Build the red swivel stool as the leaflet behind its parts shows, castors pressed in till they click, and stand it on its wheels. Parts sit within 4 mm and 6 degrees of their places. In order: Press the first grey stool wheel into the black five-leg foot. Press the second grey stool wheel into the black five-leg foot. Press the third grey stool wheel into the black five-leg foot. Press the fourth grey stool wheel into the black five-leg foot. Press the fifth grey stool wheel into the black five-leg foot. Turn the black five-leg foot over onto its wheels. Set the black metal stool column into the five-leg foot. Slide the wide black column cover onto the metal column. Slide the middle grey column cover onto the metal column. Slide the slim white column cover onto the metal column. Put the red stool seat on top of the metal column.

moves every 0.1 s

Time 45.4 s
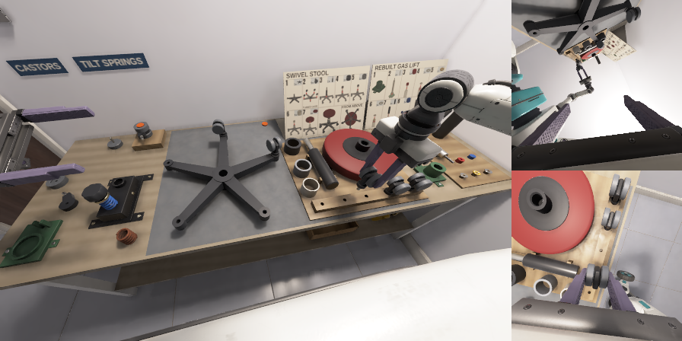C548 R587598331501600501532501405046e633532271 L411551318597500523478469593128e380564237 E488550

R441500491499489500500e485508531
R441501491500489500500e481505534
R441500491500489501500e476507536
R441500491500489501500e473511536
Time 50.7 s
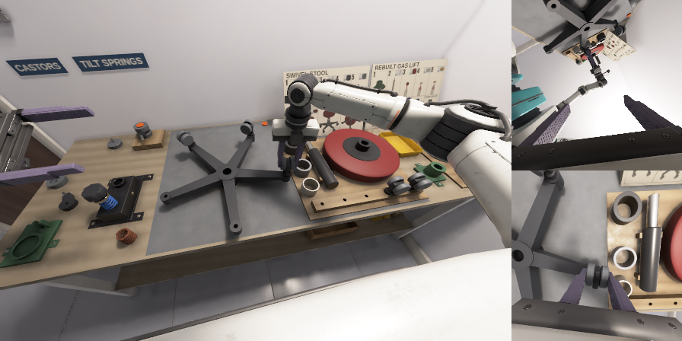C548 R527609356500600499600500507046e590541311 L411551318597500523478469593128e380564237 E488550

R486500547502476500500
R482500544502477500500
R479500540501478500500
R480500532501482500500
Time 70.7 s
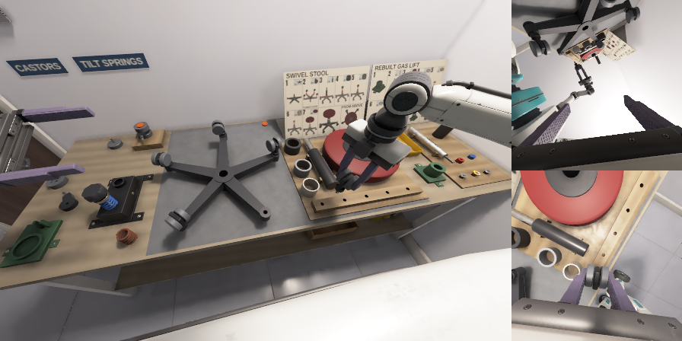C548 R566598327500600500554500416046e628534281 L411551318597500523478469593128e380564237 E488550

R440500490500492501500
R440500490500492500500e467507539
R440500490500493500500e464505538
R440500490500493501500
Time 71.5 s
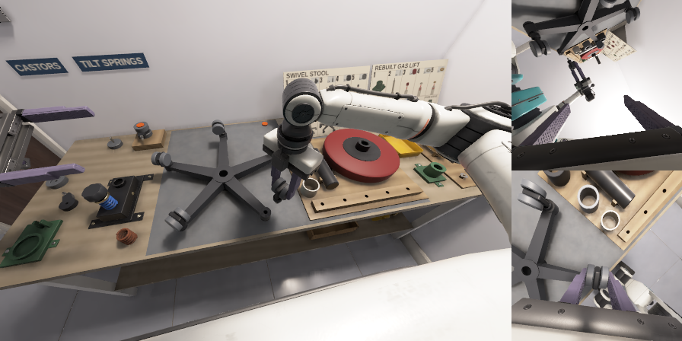C548 R520598318500600500570500428046e594540310 L411551318597500523478469593128e380564237 E488550

R483500497
hold
hold
R501500500500499500500
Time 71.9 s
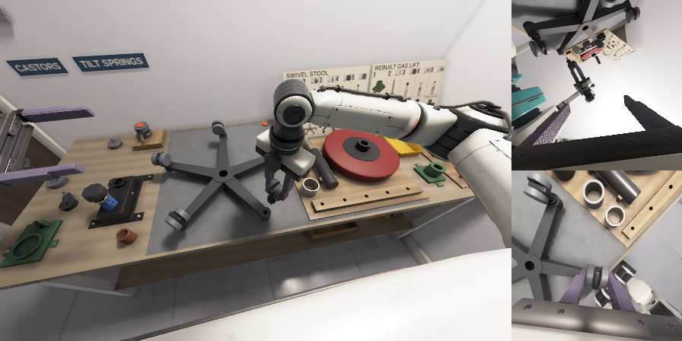C548 R515598318500600500571500430046e590540311 L411551318597500523478469593128e380564237 E488550

hold
hold
R495504496
R491509492
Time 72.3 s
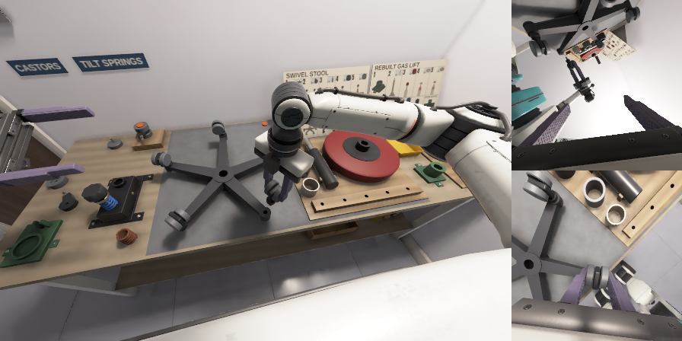C548 R514600316500600500572500430046e589541311 L411551318597500523478469593128e380564237 E488550

R490510491
R491510492
R494512494e495503501
R498514498
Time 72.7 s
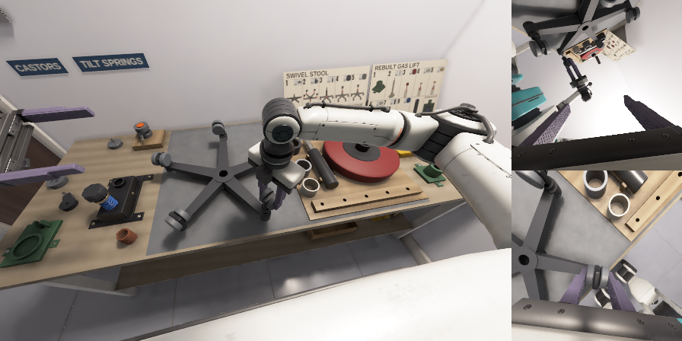C548 R511604314500600500571500430046e586543312 L411551318597500523478469593128e380564237 E488550

R500515500
R501515500
R502514498502501502500
R503513497505501504500
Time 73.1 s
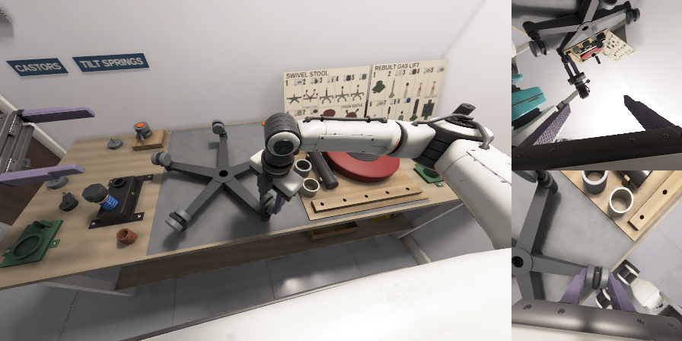C548 R511611313499600501571502430046e587546311 L411551318597500523478469593128e380564237 E488550

R504513496505500505500
R504513496505500505500
R503514496505500505500
R503514497505500505500
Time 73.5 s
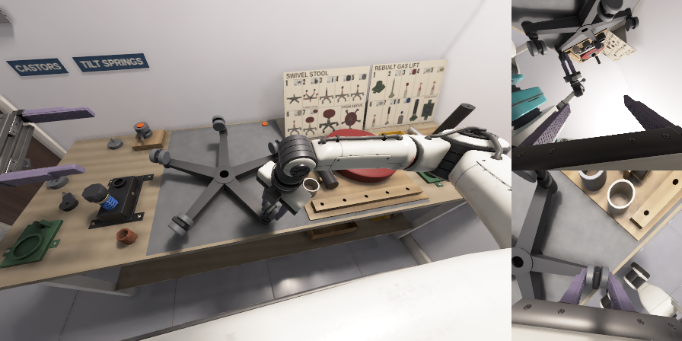C548 R513616312491599509571513430046e594549307 L411551318597500523478469593128e380564237 E488550

R501513499
R499511500501500501500
R497514500
R497516500
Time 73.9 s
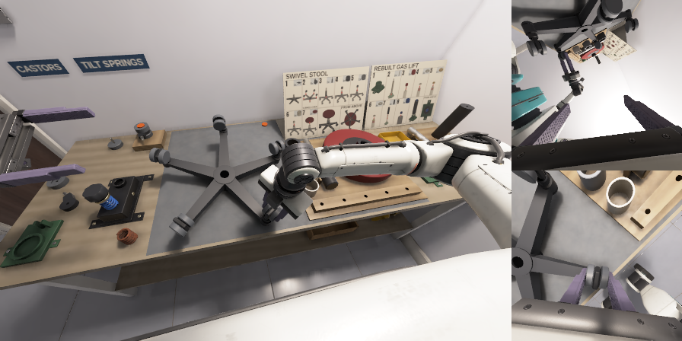C548 R513618312489599513570517431046e596551306 L411551318597500523478469592128e380564237 E488550

R497516500
hold
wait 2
R498509500
R499501500
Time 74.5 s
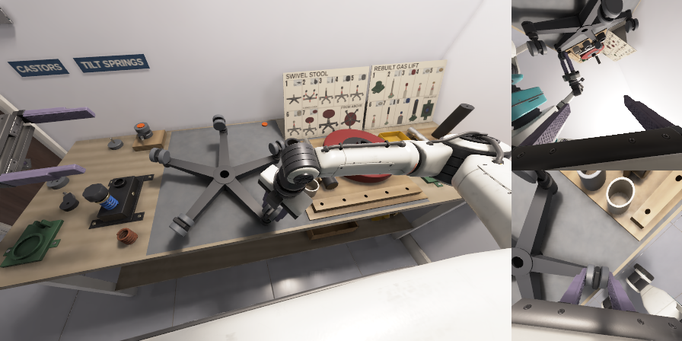C548 R513618312489599513570517431046e596551307 L411551318597500523478469592128e380564237 E488550

R498493502496500497500
R496484505493500494500e482487513
R495482506492500492500
R495484505493500493524
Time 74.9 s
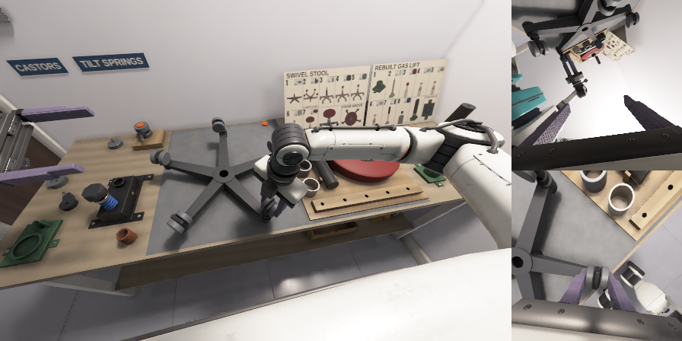C548 R512612313496600504571506430046e590547310 L411551318597500523478469593128e380563237 E488550

R497490503495500496500
R499496501
hold
hold
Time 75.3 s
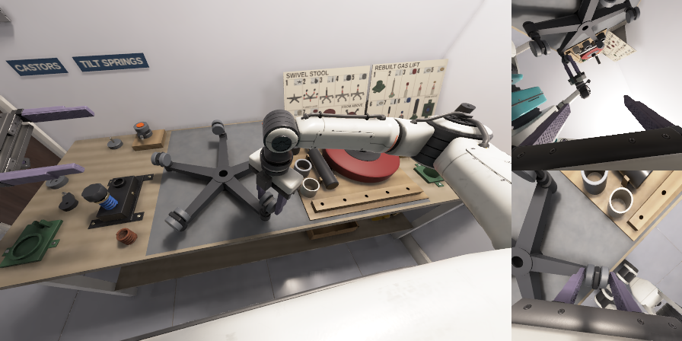C548 R511610313500600500571500430058e586545312 L411551318597500523478469593128e380563237 E488550

hold
hold
hold
R500481500
R498463502500499500540
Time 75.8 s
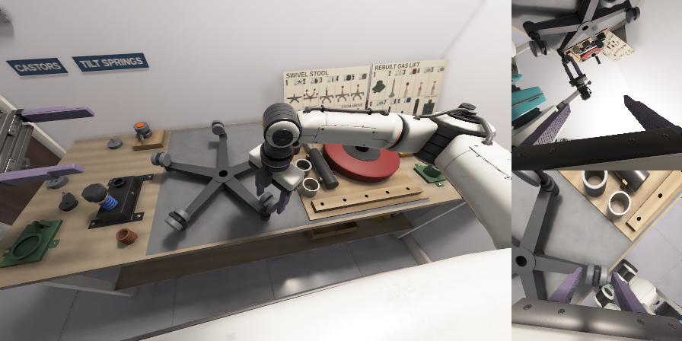C548 R511604314499600500571500430070e586544312 L411551318597500523478469593128e380564237 E488550

R490458508500494500540
R480464516500487499540
R468481525500479499540
R459497532500473500524
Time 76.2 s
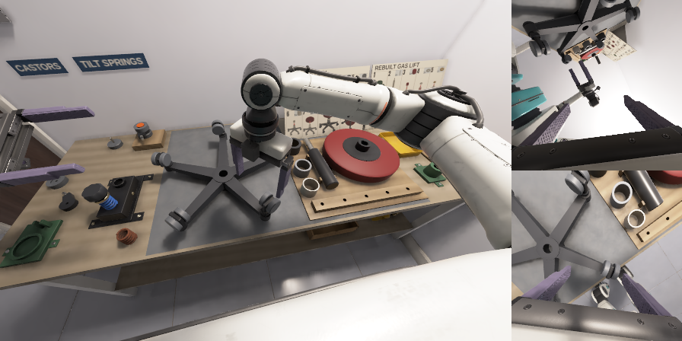C548 R500592322500600499586499449128e576537316 L411551318597500523478469593128e380564237 E488550

R455505536500471500500
R455507537501470501500e451494504
R456508537501470501500e452494500
R458511535502471501500e449497497
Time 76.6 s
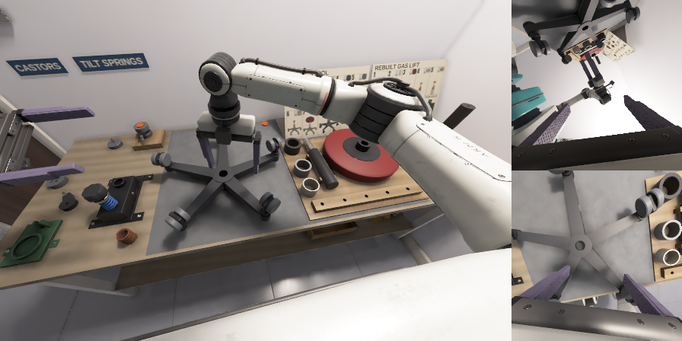C548 R483594335500600499599499486128e555535317 L411551318597500523478469593128e380564237 E488550

R463521530502475501500e455504493
R471531525502480501500e462510491
R483538516501489500500e474515491
R492538508e488516493
